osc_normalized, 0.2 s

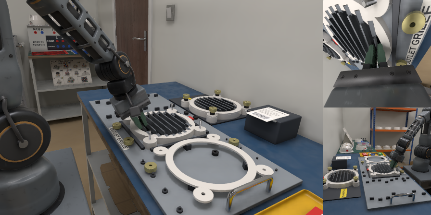R 372 99 849, 40 1 -92, -92 0 -40, 7. Base. Camera 132 -475 1129, 45 82 -35, 88 -47 3

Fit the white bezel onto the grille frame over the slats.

[-0.026, -0.002, 0.068, 0.000, 0.000, 0.000, 0.82, 0.000, 0.000, 0.000]
